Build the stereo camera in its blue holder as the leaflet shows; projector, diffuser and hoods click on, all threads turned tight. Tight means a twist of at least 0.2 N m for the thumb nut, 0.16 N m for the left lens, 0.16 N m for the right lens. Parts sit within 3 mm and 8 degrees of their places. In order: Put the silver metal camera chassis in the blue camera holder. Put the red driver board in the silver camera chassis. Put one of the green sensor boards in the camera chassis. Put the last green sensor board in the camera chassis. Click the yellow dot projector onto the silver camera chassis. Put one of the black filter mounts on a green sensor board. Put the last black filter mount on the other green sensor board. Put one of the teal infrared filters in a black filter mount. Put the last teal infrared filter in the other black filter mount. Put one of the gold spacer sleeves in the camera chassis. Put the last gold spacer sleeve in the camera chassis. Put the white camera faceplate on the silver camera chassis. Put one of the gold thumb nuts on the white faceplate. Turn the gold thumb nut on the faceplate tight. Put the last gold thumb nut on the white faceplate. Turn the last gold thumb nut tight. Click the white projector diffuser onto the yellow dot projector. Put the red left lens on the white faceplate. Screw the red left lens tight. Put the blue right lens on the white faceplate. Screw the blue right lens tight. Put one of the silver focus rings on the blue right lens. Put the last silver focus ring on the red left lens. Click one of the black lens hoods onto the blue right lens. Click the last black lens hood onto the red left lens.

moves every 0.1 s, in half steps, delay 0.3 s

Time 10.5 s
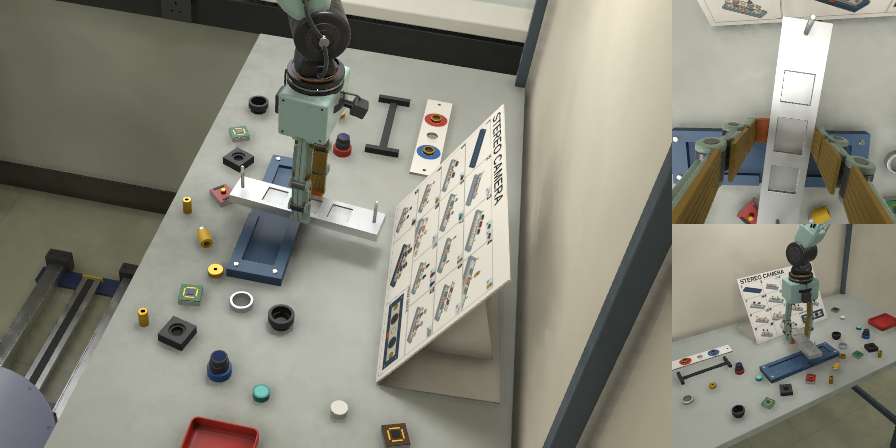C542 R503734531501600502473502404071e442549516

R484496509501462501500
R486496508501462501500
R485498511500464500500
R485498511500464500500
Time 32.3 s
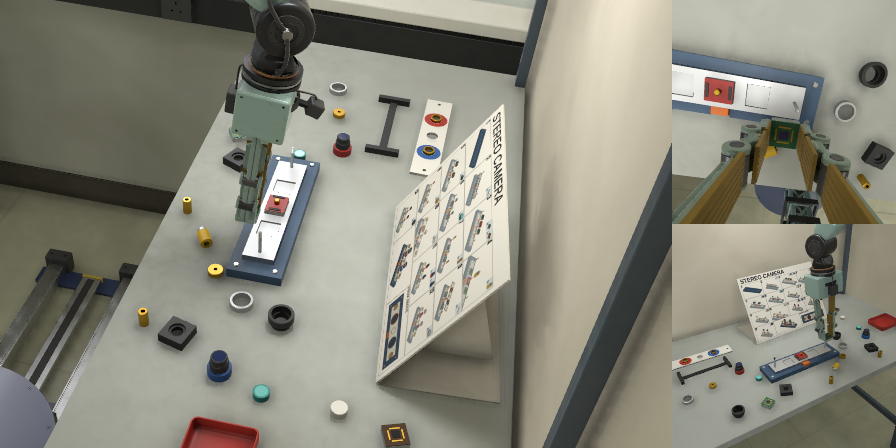C542 R480728518488599496485494401035e433540510

R508534509
R501518501
hold
hold
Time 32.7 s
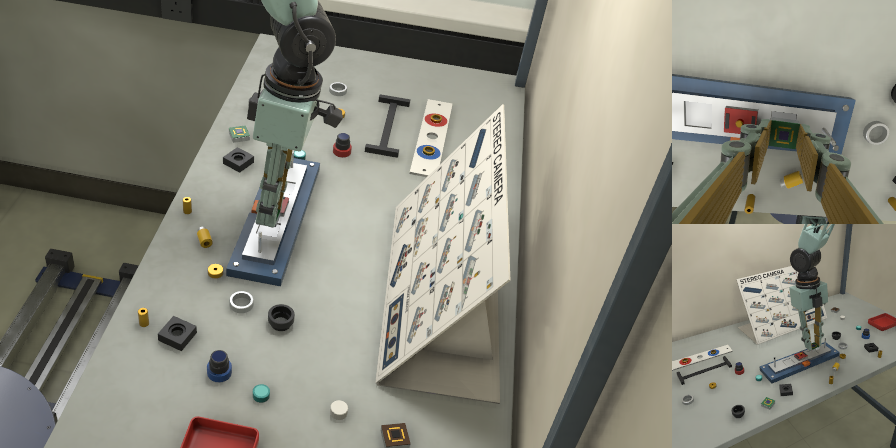C542 R487738526489599496481494402035e442550518

hold
R501506499
R502512496
R502514496
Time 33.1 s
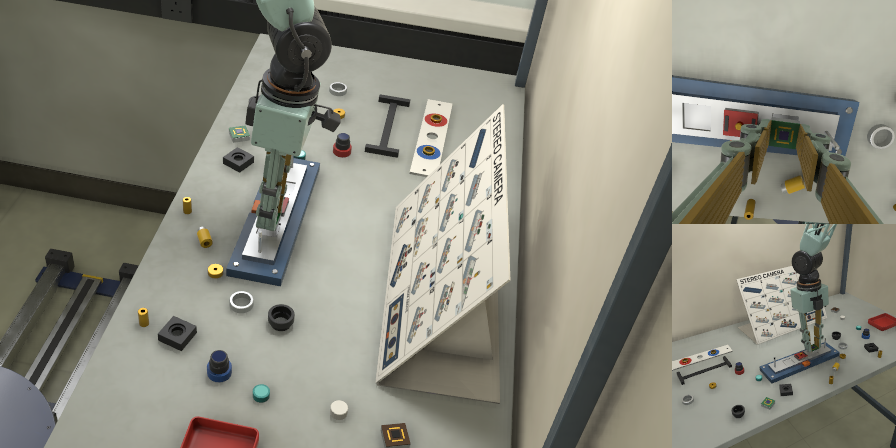C542 R487740526490599497481495402035e443550518

R500510497
R500506500
R500506500
R499504501
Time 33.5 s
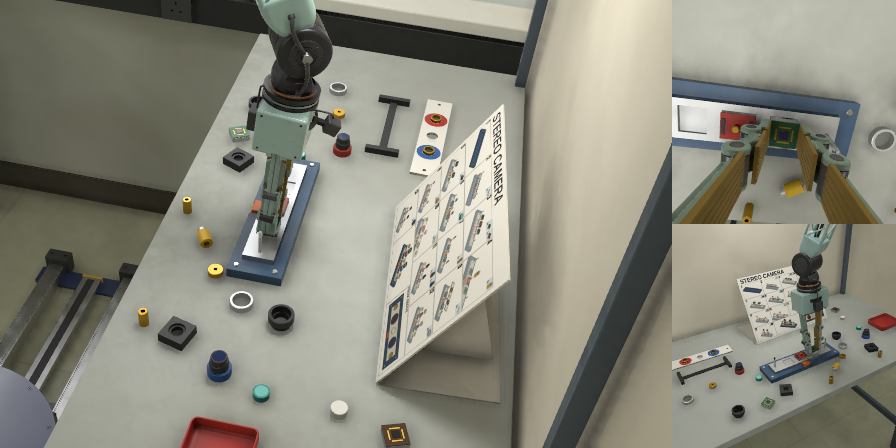C542 R487742526490599497481495402035e444552518

R498502504
R497502506
R497504506
R499504501504502502500
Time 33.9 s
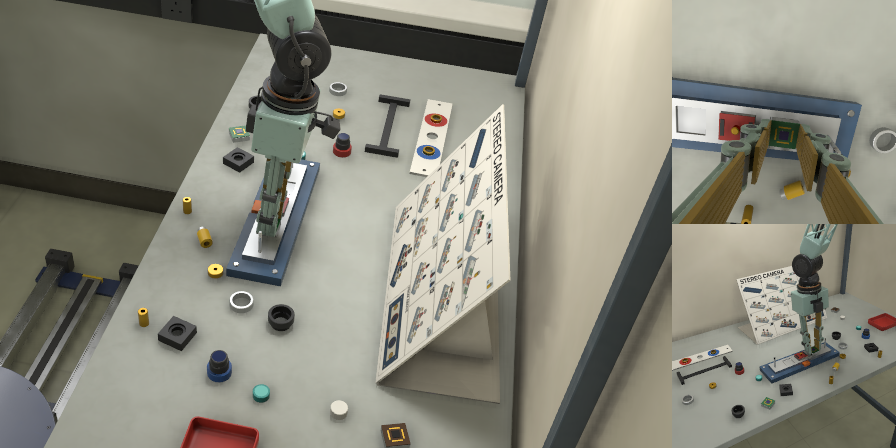C542 R487743526490599497481495402035e445553518

R499504499507500505500
R502504496510500507500
R502506496508500506500
hold
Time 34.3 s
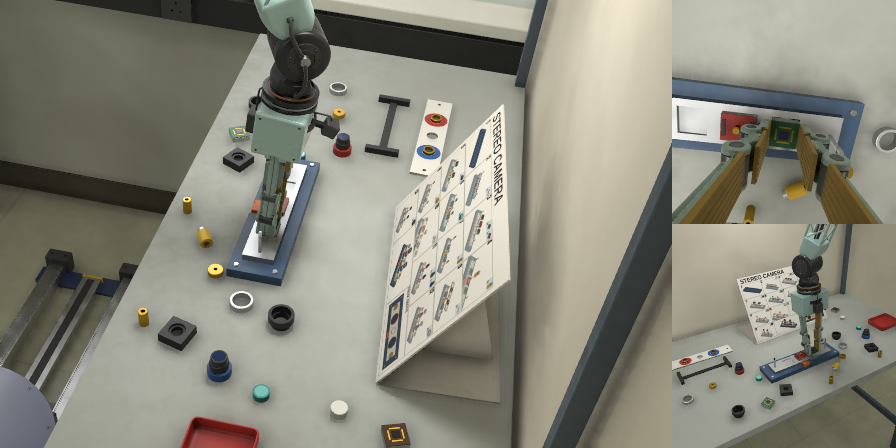C542 R487743526490599498481496402035e445553518

hold
R500502500500500500500
hold
hold
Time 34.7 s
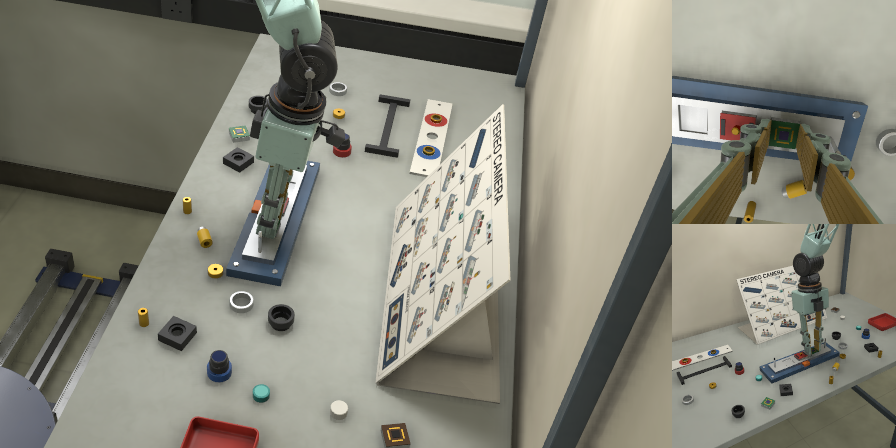C542 R487744526486599503481500402035e447554514

R500500500
hold
hold
hold
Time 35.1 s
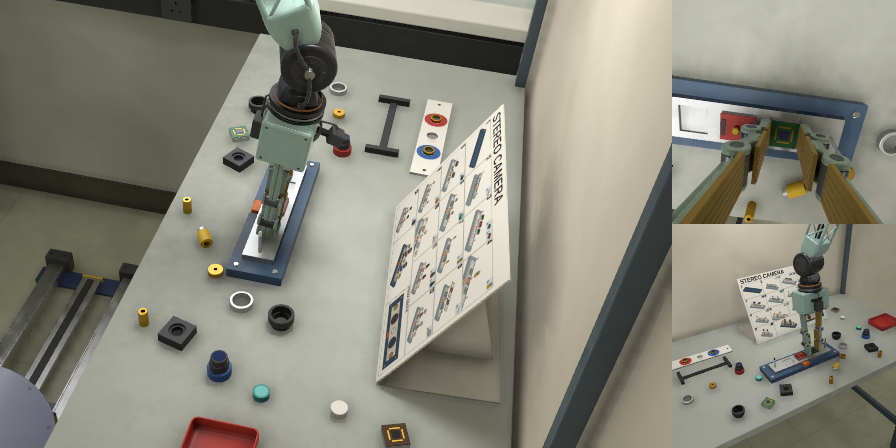C542 R487744526486599503481500402035e447554514

R500500500500500500510
hold
R499502499
hold
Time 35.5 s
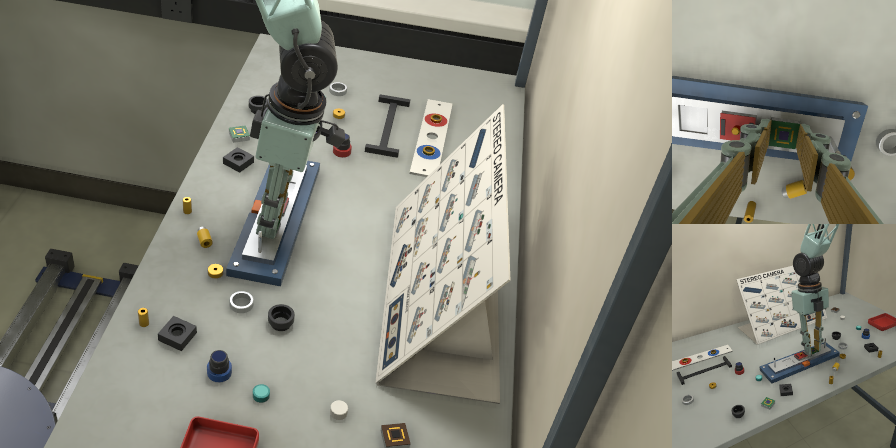C542 R487744526486599503481500402035e447554514

hold
hold
R500488500
R500474503500502500507
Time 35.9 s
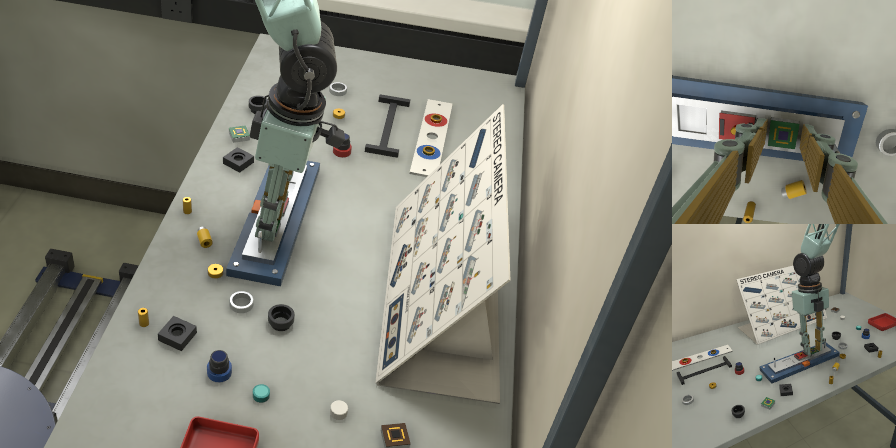C542 R487744525486599503481500402045e447555514

R493460522500512497500
R490456548500524497500
R480464576497532497500
R478478594497536497500
R474492605499536496500
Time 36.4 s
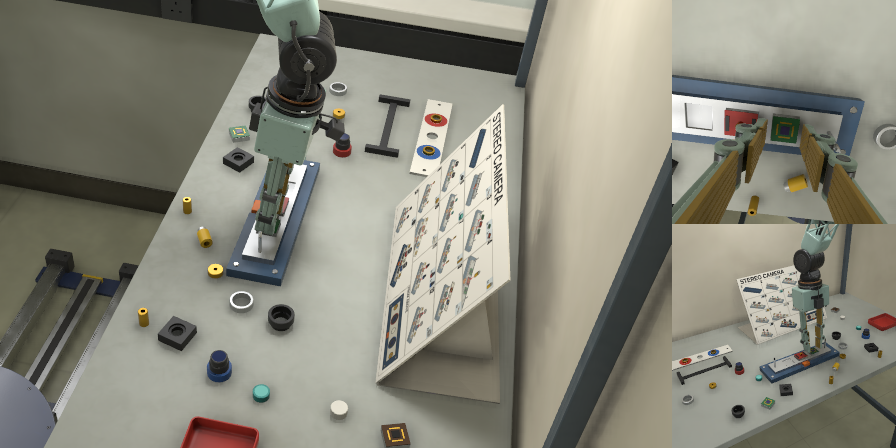C542 R487740526486599503480500402045e444551514

R474498605499536496500
R474500605499538496500
R473500606500538497500
R473500604500536497500
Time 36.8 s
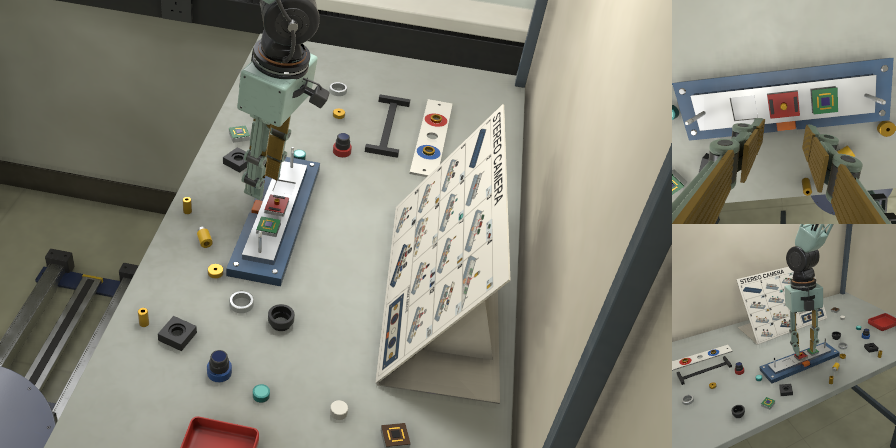C542 R483734542490599504457499409052e436546526

R473500604500536497500
R474500605500538497500
R473502604499538496500
R473508604499536496500
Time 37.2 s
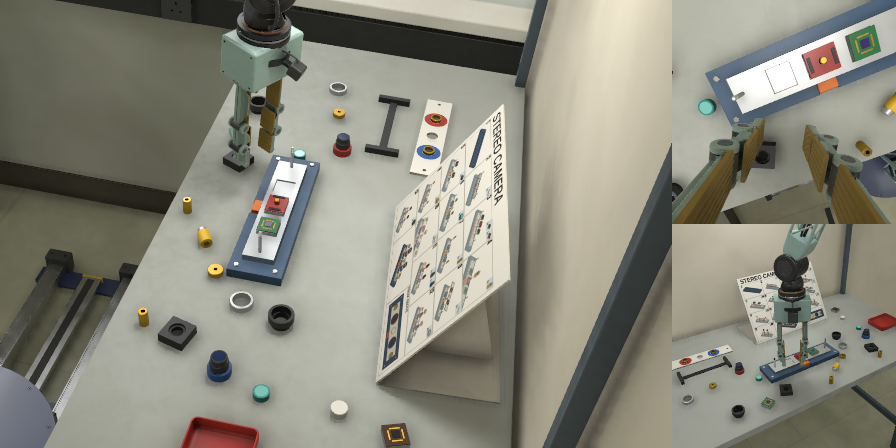C542 R477734564495600503435499424052e430546541

R475514599500536497500
R480526584499532499500
R483536564500526500500
R490536539501518499500
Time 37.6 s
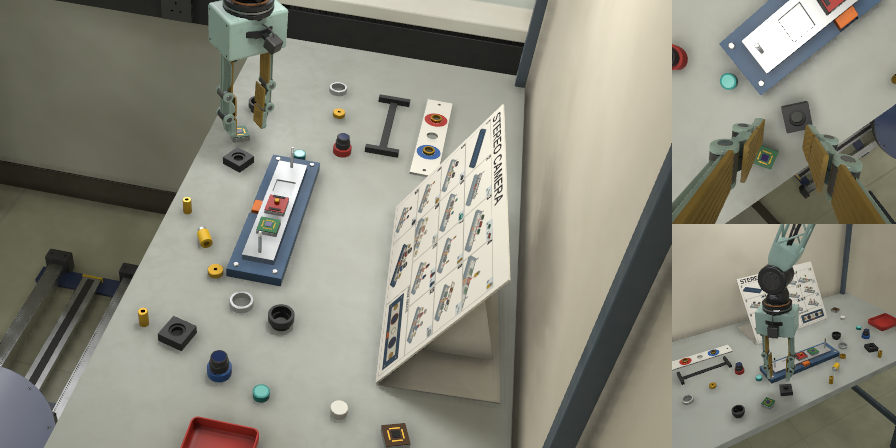C542 R471735588499600501415499448052e424547556

R497528514503510500500
R500514503
hold
R500500500501500499500
